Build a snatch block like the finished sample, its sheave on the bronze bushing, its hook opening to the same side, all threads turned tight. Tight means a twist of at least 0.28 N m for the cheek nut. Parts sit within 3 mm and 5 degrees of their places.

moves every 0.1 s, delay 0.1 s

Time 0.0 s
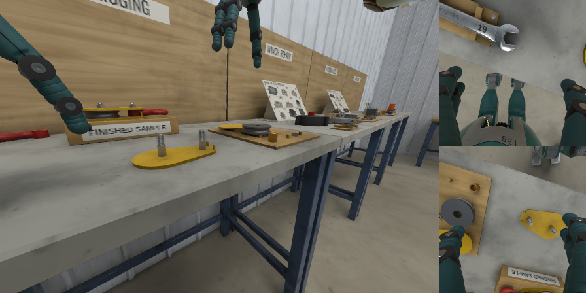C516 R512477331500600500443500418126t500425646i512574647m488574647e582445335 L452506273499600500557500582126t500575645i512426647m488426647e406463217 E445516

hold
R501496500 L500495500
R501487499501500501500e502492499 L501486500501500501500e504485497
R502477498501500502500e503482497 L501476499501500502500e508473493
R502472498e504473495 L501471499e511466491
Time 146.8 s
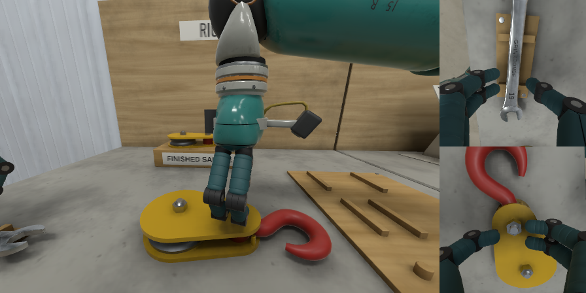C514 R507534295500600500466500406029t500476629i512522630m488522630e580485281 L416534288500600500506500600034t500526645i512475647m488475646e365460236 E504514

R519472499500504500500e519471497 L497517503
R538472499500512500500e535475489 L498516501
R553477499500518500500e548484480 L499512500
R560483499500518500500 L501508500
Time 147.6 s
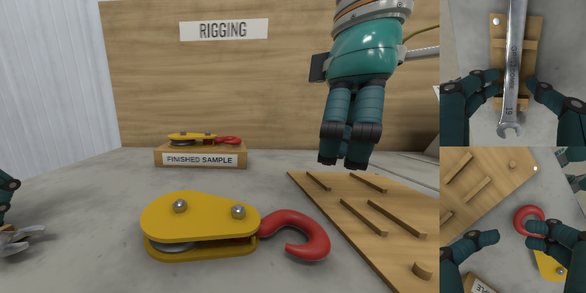C514 R543517294500600500435500424029t500476629i512522630m488522630e611472266 L414541289499600500506500600034t500526645i512475646m488475646e365463237 E504514

R561486499499517499500 Lt500500501
R560486499499517500500 Lm500499501
R560486499500516500500
R560486499500516499500
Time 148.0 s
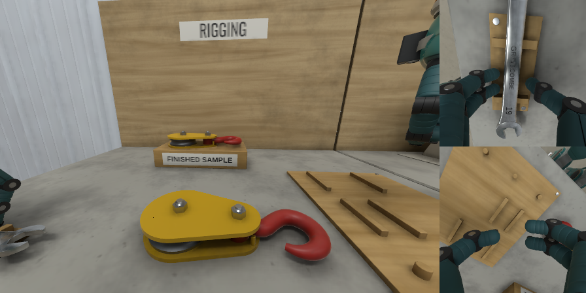C514 R569511294499600500418499443029t500476629i512522630m488522630e627466248 L414541289499600500506500600034t500526645i512475646m488475646e365463237 E504514

R554488499500515499500
R541491499500512500500
R527494500500508499500
R512497501
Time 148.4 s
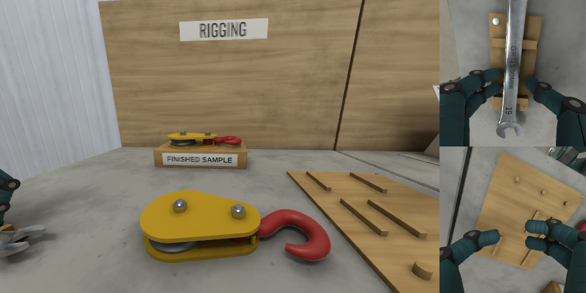C514 R591507293499600500408499461029t500476629i512522630m488522630e634461233 L414541289499600500506500600034t500526646i512475647m488475646e365463237 E504514

hold
R500500500500500500500 Li500501501
hold
hold
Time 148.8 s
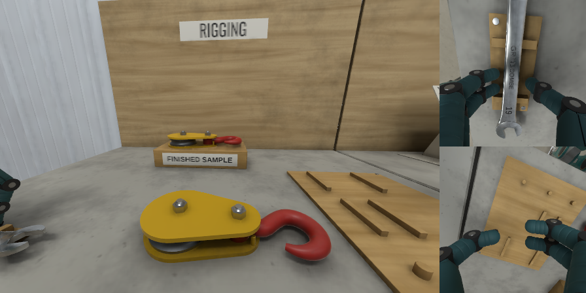C514 R596505293500600500406500465029t500476629i512522630m488522630e634460231 L414541289500600500506500600034t500526646i512475647m488475647e365463237 E504514

R499500501 L500501500t500501500
L500498500i500501500
L501497500
hold
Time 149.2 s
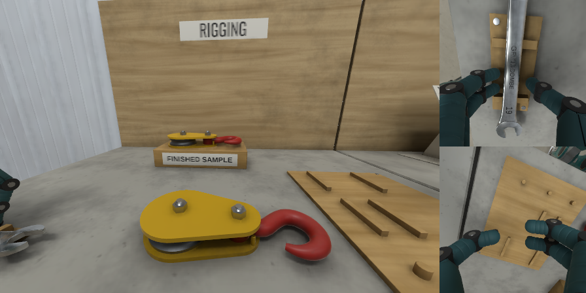C514 R596505293500600500406500465029t500476629i512522630m488522630e634460231 L414541288500600500506500600034t500526646i512475647m488475647e365463237 E504514

Li500499500
hold
hold
Lt500491500i500509500m500509500
Lt500487500i500513500m500513500
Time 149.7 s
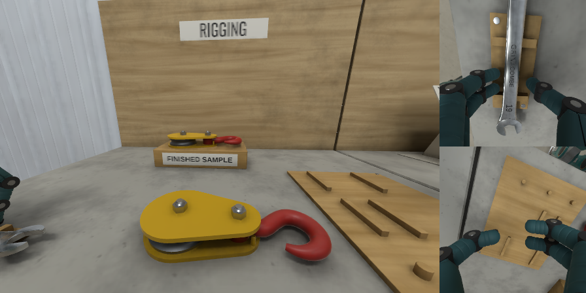C514 R596505293500600500406500465029t500476629i512522630m488522630e634460231 L415540288500600500506500600034t500527646i512475647m488475647e365463237 E504514

Lt500488500
L499501500t500494498i500505498m500505498
Lt500486494i500511495m500511495
L500501500t500479489i500516492m500517492
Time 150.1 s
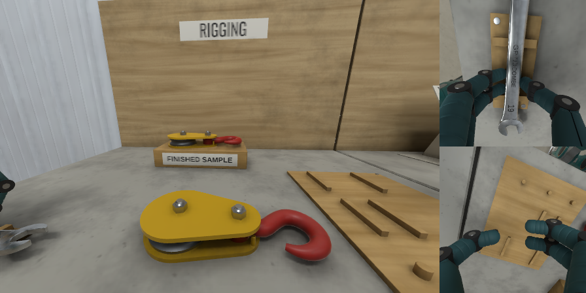C514 R596505293500600500406500465029t500476629i512522630m488522630e634460231 L415540288500600500506500600017t500517646i512484647m488483647e365462237 E504514

L500499500t500479489i500517493m500517493
L500497500t500478489m500518493
L502489500i500517493
L504479500500501500500t500479490
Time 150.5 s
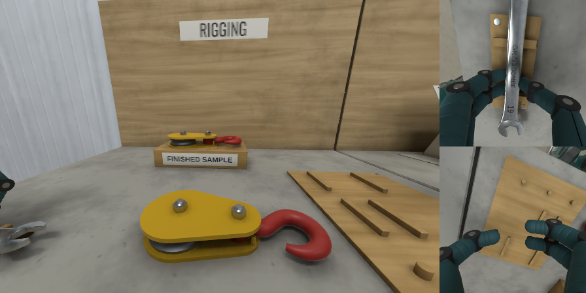C514 R596505293500600500406500465029t500476629i512522630m488522630e634460231 L415540288500600500506500600014t500515645i512485646m488484646e365462237 E504514

L515474502500500501500i500518493
L531475506500498502500
L544482508500498502500
L551491510500498502500
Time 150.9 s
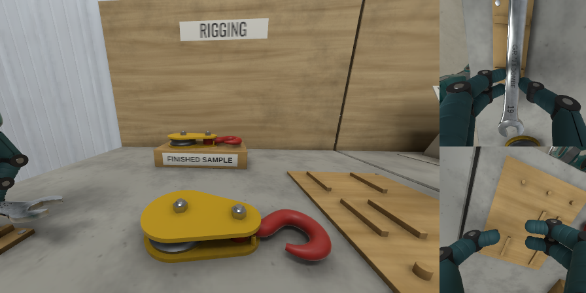C514 R596505293500600500406500465029t500476629i512522630m488522630e635460231 L422530290498600500505500600014t500515645i512485646m488484646e367463242 E504514

L553496510500498502500
L553498509500498502500
L545501507500498502500e534511541
L532507505e526508528
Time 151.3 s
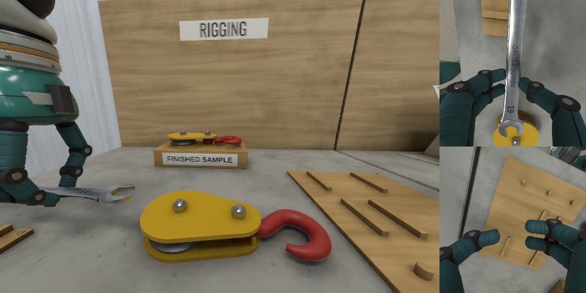C514 R596505293500600500406500465029t500476629i512522630m488522630e634460231 L447528294495600500502500600014t500515645i512485646m488484646e379471263 E504514

L519508503500499500500e516507516
L507505501500499500500e507504506
hold
L500500500
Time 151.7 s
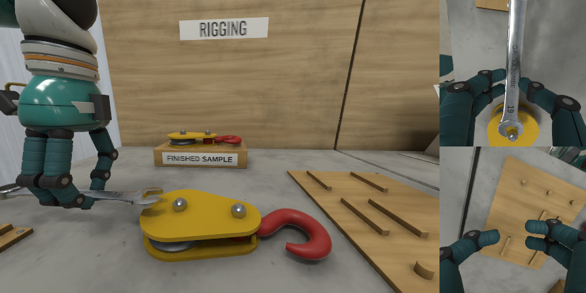C514 R596505293500600500406500465029t500476629i512522630m488522630e635460231 L453530296494600500500500600014t500515645i512485647m488484646e387474272 E504514

hold
L503503500499500501500
L507508500498500502500
L510509500498500502500
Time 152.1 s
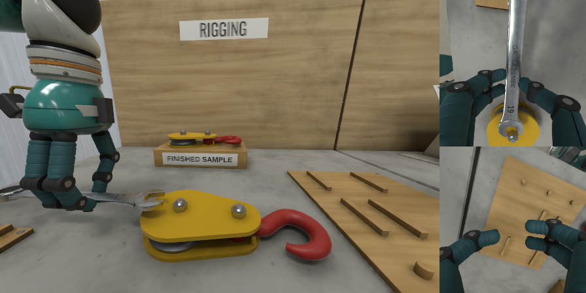C514 R596505293500600500406500465029t500476629i512522630m488522630e635460231 L454531296493600499500501600014t500515645i512485647m488484646e388474272 E504514

L512505502
L512501503
L511500502
L508500502
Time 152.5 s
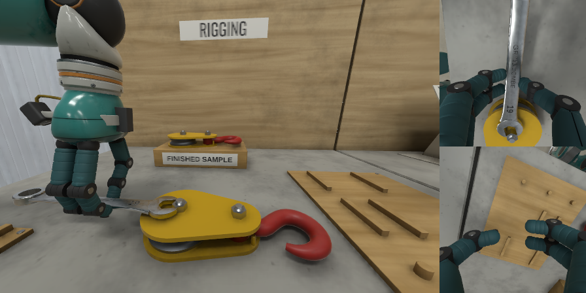C514 R596505293500600500406500465029t500476629i512522630m488522630e634460231 L459533297492600498500502600014t500515645i512485646m488484647e393477276 E504514

hold
L501499500
hold
hold
L501500503500503500500
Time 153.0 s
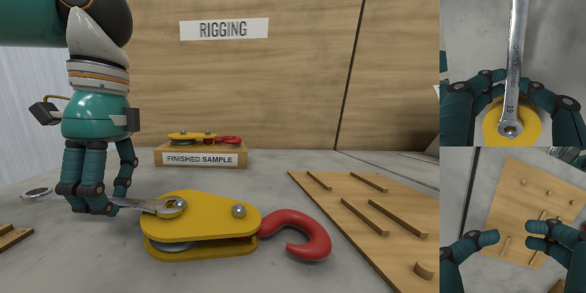C514 R596505293500600500406500465029t500476629i512522630m488522630e635460231 L461533297492600498500502600014t500516645i512485646m488484647e395477277 E504514

L501500506500507500500
L500499507500508500500
L500499507500508500500
L500500506500508500500
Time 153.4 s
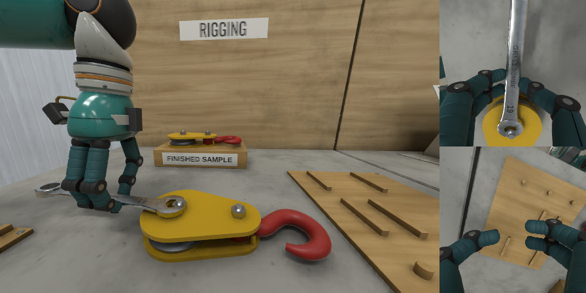C514 R596505293500600500406500465029t500476629i512522630m488522630e634460231 L461533299492600498510503599014t500515645i512485647m488484647e395477278 E504514

L500500506500508500500
L501499507501508500500
L501499507501508500500
L501500506500508500500
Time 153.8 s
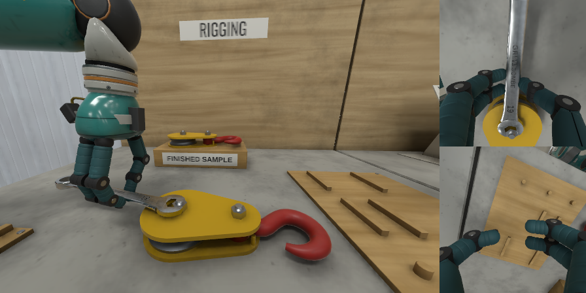C514 R596505293500600500406500465029t500476629i512522630m488522630e634460231 L461533302491600500522502598014t500515645i512485647m488484647e396477279 E504514

L501500506500508500500
L501499506500508500500
L502499506500507500500
L502499506500508500500
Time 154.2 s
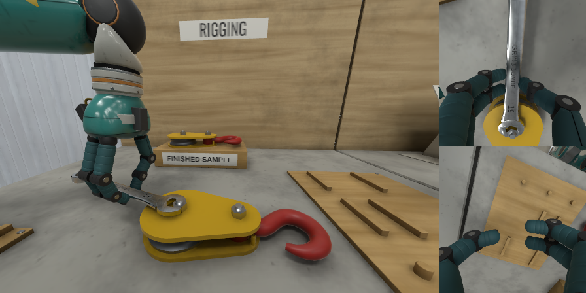C514 R596505293500600500406500465029t500476629i512522630m488522630e634460231 L462533305491600500533503594014t500516645i512485647m488484647e397477279 E504514

L502500506500508500500
L502500506501508500500
L503499506501508500500
L503499506500508500500
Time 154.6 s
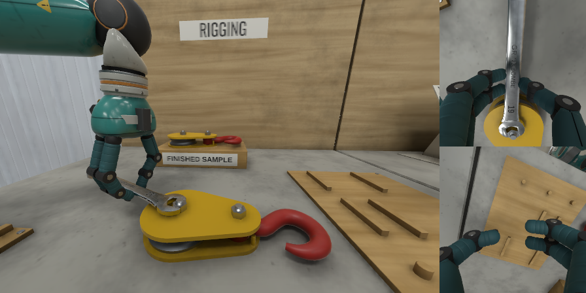C514 R596505293500600500406500465029t500476629i512522630m488522630e634460231 L463534307491600502545502589014t500516645i512484647m488484647e399477280 E504514

L503499506500508500500
L503499506500508500500
L504499506500508499500
L504500505500508499500
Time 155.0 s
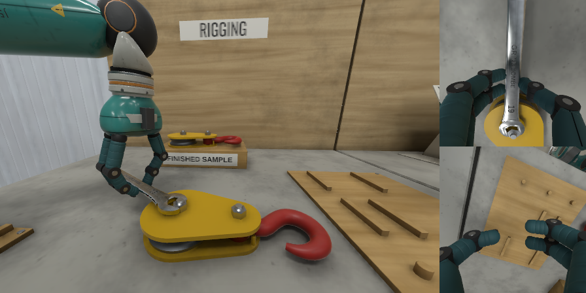C514 R596505293500600500406500465029t500476629i512522630m488522630e634460231 L464533310491600502554503584014t500515645i512484647m488484647e400477281 E504514

L504500505500508500500
L504499505500508500500
L504499505501508500500t500480490i500519491
L503500503501505500500
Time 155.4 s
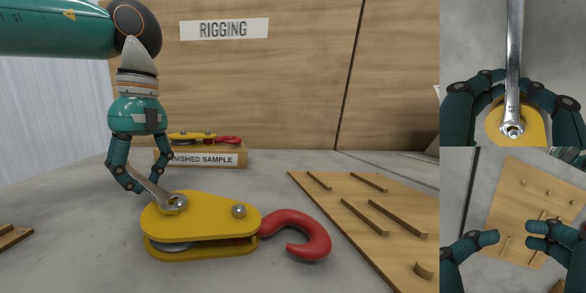C514 R596505293500600500406500465029t500476629i512522630m488522630e635460231 L466533312492600503564503576014t500515645i512484647m488484647e402477282 E504514

L502500501500502500500
hold
L501499500
hold
L502499502500503500500
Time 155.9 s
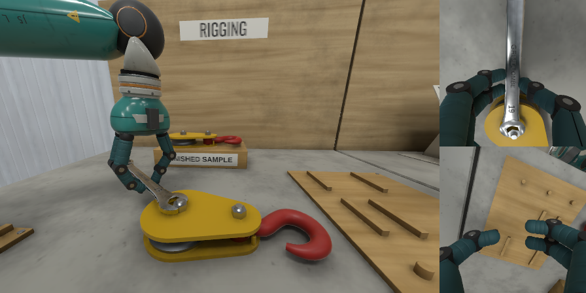C514 R596505293500600500406500465029t500476629i512522630m488522630e635460231 L466534313492600504567503574014t500516645i512484646m488484647e403477282 E504514

L503499503500505499500
L504499503500506499500
L504500503500506500500
L505500503500506500500
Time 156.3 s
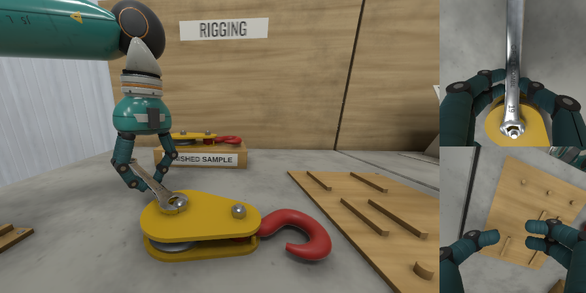C514 R596505293500600500406500465029t500476629i512522630m488522630e635460231 L467533314493600504570502571014t500516645i512484646m488484647e403477283 E504514

L505499503500506500500
hold
hold
hold
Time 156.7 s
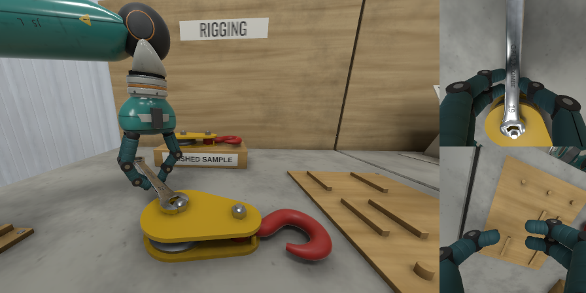C514 R596505293500600500406500465029t500476629i512522630m488522630e635460231 L468533315493600504576503565014t500515645i512484646m488484647e405477283 E504514

L502499501500503500500
L504499502500505500500
L504500502501505500500
L504500501500504499500
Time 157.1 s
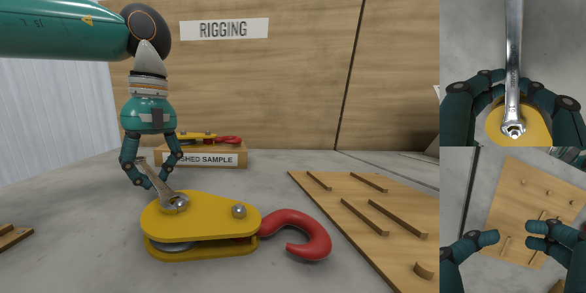C514 R596505293500600500406500465029t500476629i512522630m488522630e635460231 L469533316492600505578503562014t500515645i512484646m488484647e405477284 E504514

L503499501500503499500
L502499500
hold
hold
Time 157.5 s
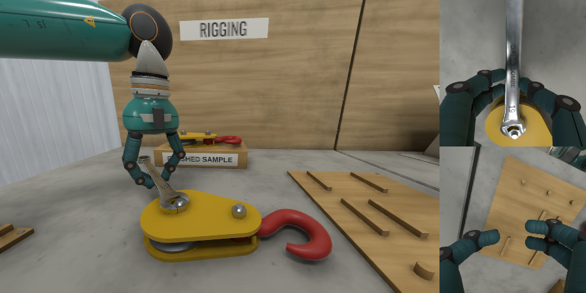C514 R596505293500600500406500465029t500476629i512522630m488522630e635460231 L469533316493600506580502559014t500515645i512484646m488484647e405478284 E504514

L500500498500496500500
L498500498500493500500
L492499502
L487498507
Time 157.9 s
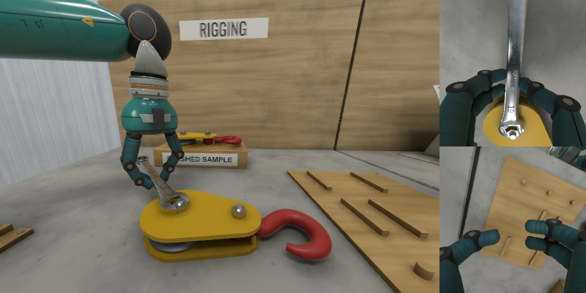C514 R596505293500600500406500465029t500476629i512522630m488522630e634460231 L468534316493600505577502564014t500516645i512485646m488484647e405478284 E504514

L486493509500499500500
L492488506500501500500
L504489499500510500500
L516495491500520500500
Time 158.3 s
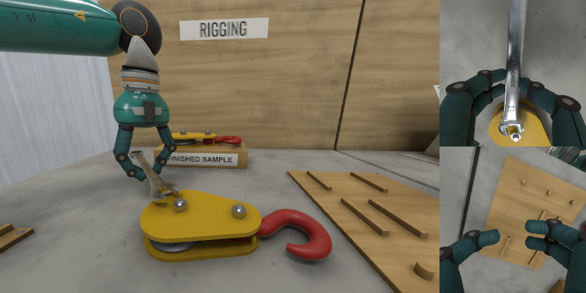C514 R596505293500600500406500465029t500476629i512522630m488522630e635460231 L464530319493600505578502562014t500516645i512485646m488484647e402476282 E504514

L528498483500532500500
L535498479500542500500
L539497477500547500500
L540497476500548500500
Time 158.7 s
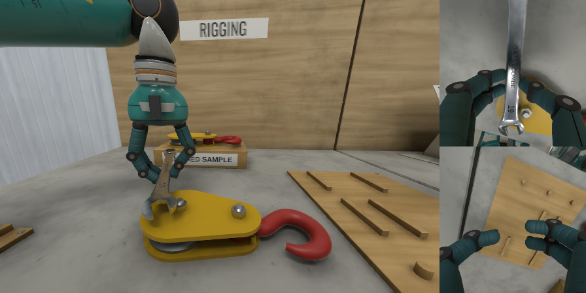C514 R596505293500600500406500465029t500476629i512522630m488522630e635460231 L475529313496600507597502524014t500516645i512485646m488484647e407476285 E504514

L540497476500547500500
L540497476500547500500e528497509
L540498477500548500500e529497508
L540497477500548499500
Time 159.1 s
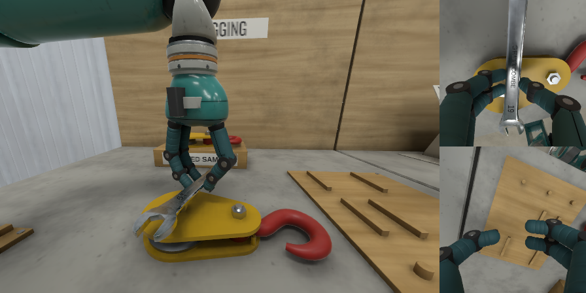C514 R596505293500600500406500465029t500476629i512522630m488522630e634460231 L495528301502600508584503445014t500516645i512485646m488484647e419476289 E504514

L540497476499548499500
L540497476499548500500
L541498476500548500500
L540497477500547499500
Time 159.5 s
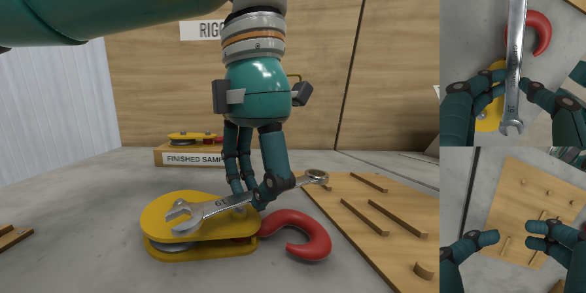C514 R596505293500600500406500465029t500476629i512522630m488522630e635460231 L511527292506600505534502406014t500516645i512485646m488484647e434475292 E504514

L540497477499547499500
L538498478499546499500
L529504483500537499500
L518508489500526499500
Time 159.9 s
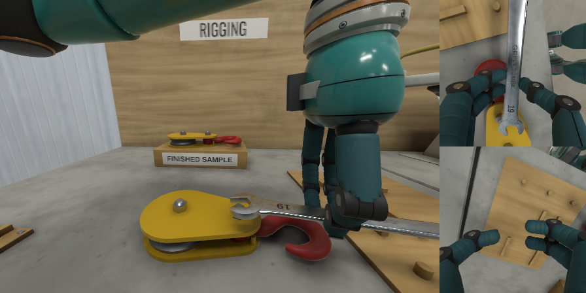C514 R596505293500600500406500465029t500476629i512522630m488522630e634460231 L530527281508600498458502409014t500516645i512485646m488484647e451475292 E504514

L508506495500514500500
L502502499
hold
Lt500480491i500518492m500519492
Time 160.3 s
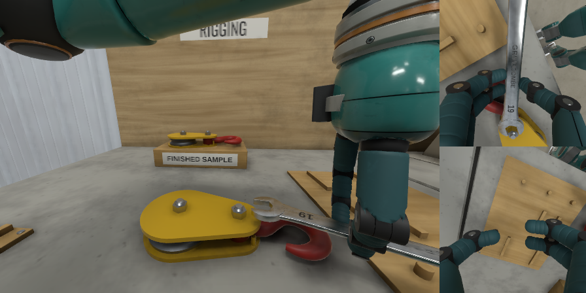C514 R596505293500600500406500465029t500476629i512522630m488522630e634460231 L533529279507600497443502418014t500516645i512485646m488484647e456476291 E504514

L500501501
L500507502501500501500
L498513504502499503500
L495511505
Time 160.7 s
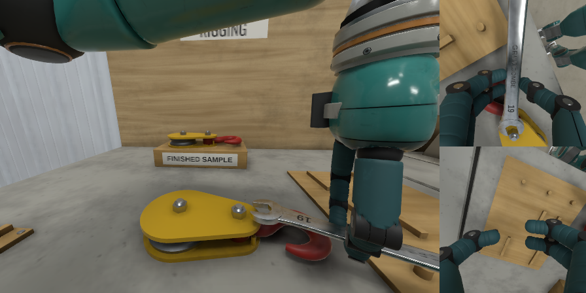C514 R596505293500600500406500465029t500476629i512522630m488522630e635460231 L533531280506600498443502418014t500516645i512485646m488484647e456477291 E504514

L493505504501500501500
L492501503
L492500503
L491500503
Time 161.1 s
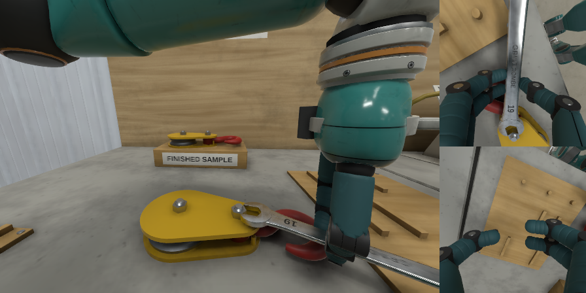C514 R596505293500600500406500465029t500476629i512522630m488522630e635460231 L530534282504600499443502418014t500516645i512485646m488484647e455478291 E504514

L492500503
L495499502
hold
hold
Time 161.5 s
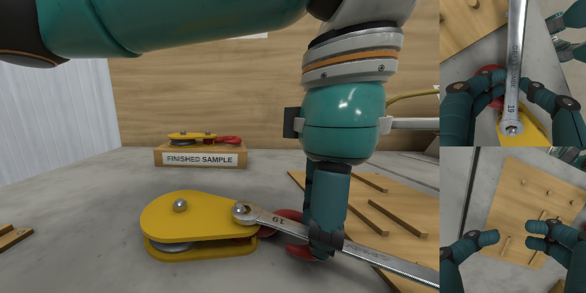C514 R596505293500600500406500465029t500476629i512522630m488522630e635460231 L527534283504600499443502418014t500516645i512485646m488484647e452478292 E504514

hold
L499500498500503500500
L497500496500506500500
L496499495500508500500
L496499495500508500500
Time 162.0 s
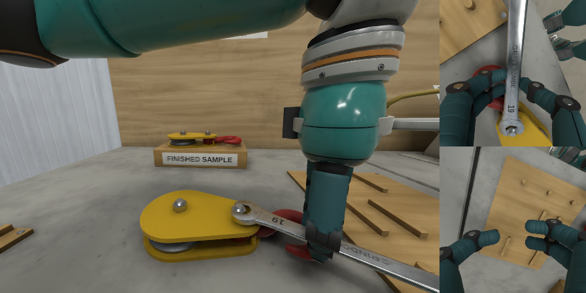C514 R596505293500600500406500465029t500476629i512522630m488522630e634460231 L527534282504600499441502419014t500516645i512485646m488484647e451478292 E504514

L496500495500508500500
L496500496500507500500
L496499496500507500500
L496499496500508500500
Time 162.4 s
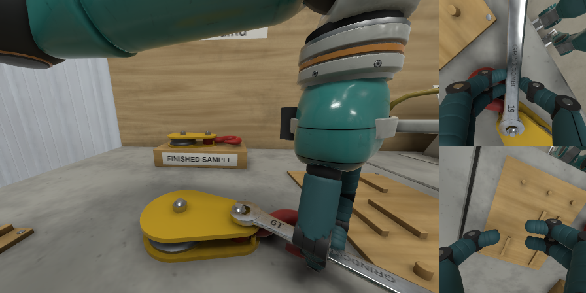C514 R596505293500600500406500465029t500476629i512522630m488522630e634460231 L525534280504600499431502428014t500516645i512485646m488485647e450478292 E504514

L496499496500508500500
L496500496500508500500
L496500496500507500500
L495499496499507500500
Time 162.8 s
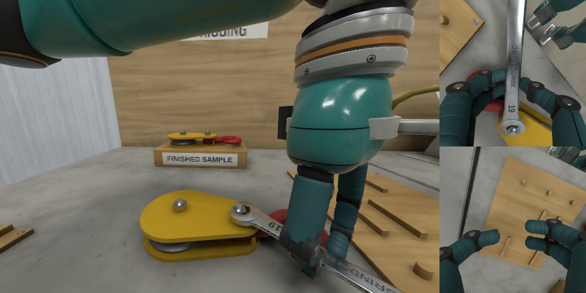C514 R596505293500600500406500465029t500476629i512522630m488522630e634460231 L524534278504600498424502435014t500516645i512485646m488485646e448478292 E504514

L495499496499508500500
L495500497500508500500
L495500497500508500500
L495499497500508500500
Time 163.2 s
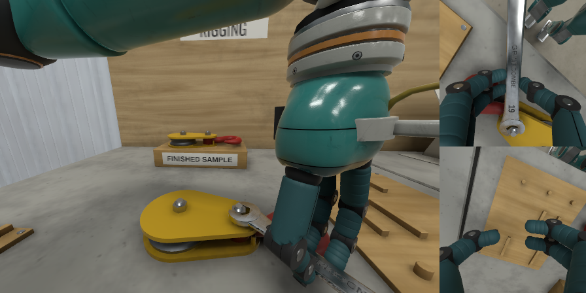C514 R596505293500600500406500465029t500476629i512522630m488522630e634460231 L522534276504600497417502445014t500516645i512485646m488485646e447478292 E504514

L495499497500507500500
L495500497500507500500
L495500497500508500500
L495500498500508500500
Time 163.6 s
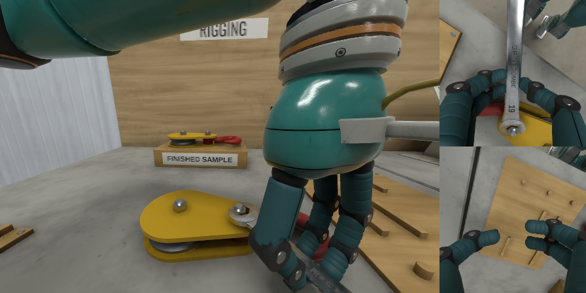C514 R596505293500600500406500465029t500476629i512522630m488522630e634460231 L519534275504600497411502454014t500516645i512485646m488485646e445478292 E504514

L495499498500508500500
L495499498500507500500
L497499499500504500500
hold
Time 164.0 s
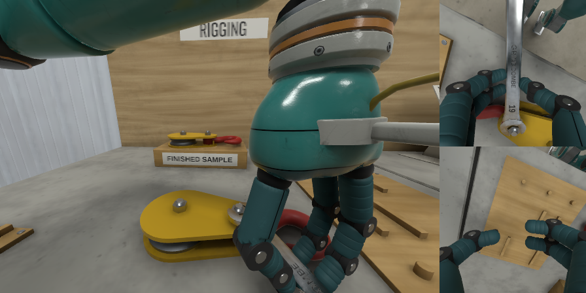C514 R596505293500600500406500465029t500476629i512522630m488522630e634460231 L517534274503600497406502465014t500516645i512485646m488485646e443478292 E504514

hold
hold
L498500499500503500500
L496500499500506500500
L495500499500507500500
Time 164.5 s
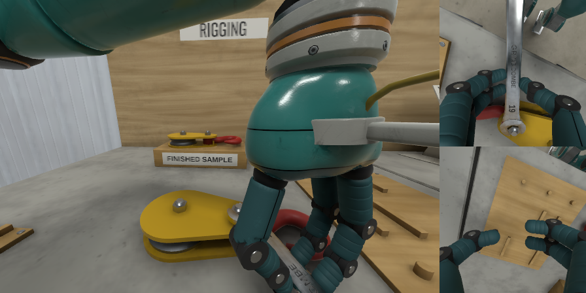C514 R596505293500600500406500465029t500476629i512522630m488522630e634460231 L516534273503600496405502469014t500516645i512485646m488485646e443478292 E504514

L495499498500507500500
L495499498500507500500
L495499499500507500500
L495500499500507500500
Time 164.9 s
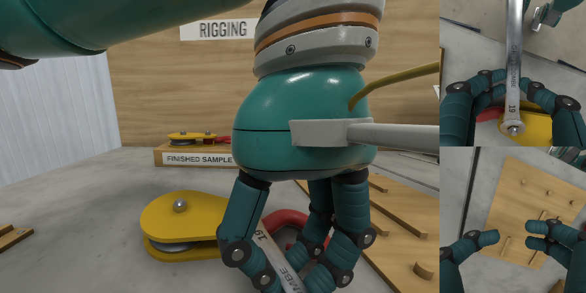C514 R596505293500600500406500465029t500476629i512522630m488522630e635460231 L514534273503600496402502479014t500516645i512485646m488485646e441478292 E504514

L495500499500507500500
L495500499500507500500
L496499500500506500500
L497499500500504500500
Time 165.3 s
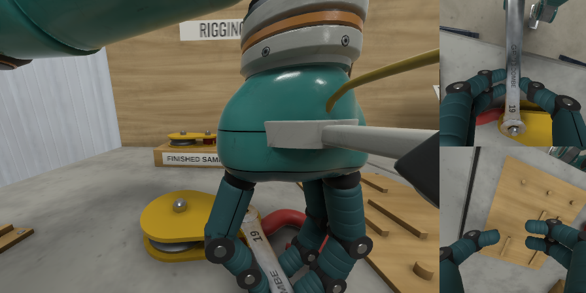C514 R596505293500600500406500465029t500476629i512522630m488522630e635460231 L512534272502600496401502489014t500516645i512485646m488485646e439478292 E504514

hold
hold
hold
L502500500500497500500
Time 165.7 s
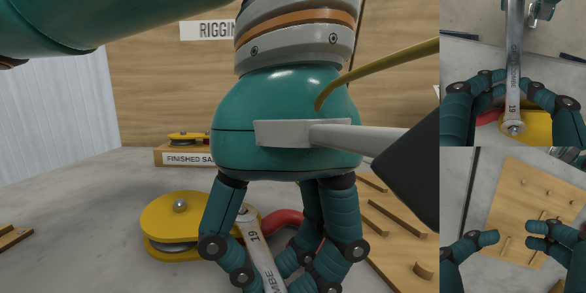C514 R596505293500600500406500465029t500476629i512522630m488522630e634460231 L511534272502600496400502492014t500516645i512485646m488485646e438478292 E504514

L503500499500494500500
L505499493
L507498487t500479490i500517493
L506493486
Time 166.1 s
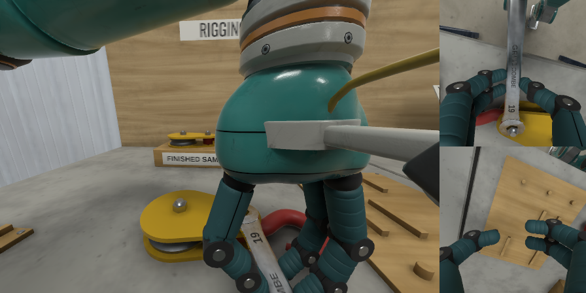C514 R596505293500600500406500465029t500476629i512522630m488522630e635460231 L512534271503600496401502487014t500516645i512485646m488485646e439478292 E504514

L506488490500498500500
L512489501500488500500
L519493514500477500500
L529494524499466500500
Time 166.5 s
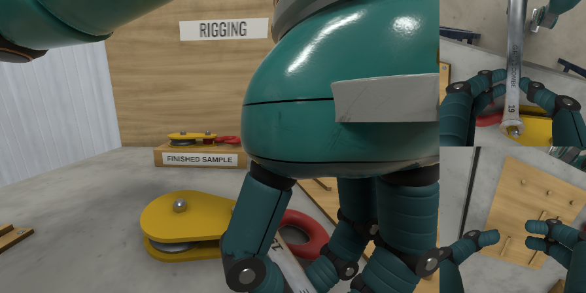C514 R596505293500600500406500465029t500476629i512522630m488522630e635460231 L516530267503600496402502479014t500516645i512485646m488485646e444476292 E504514

L536494529499457500500
L538495530500454500500
L536496529501455501500
L528501523501463500500
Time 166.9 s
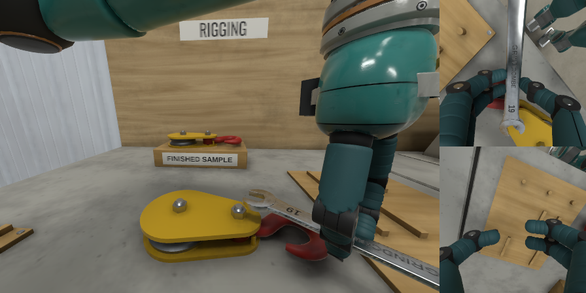C514 R596505293500600500406500465029t500476629i512522630m488522630e634460231 L528528278504600497425501434014t500516645i512485646m488485646e455474291 E504514

L518507515501475500500
L508506507501487499500
hold
L499499500500500500500
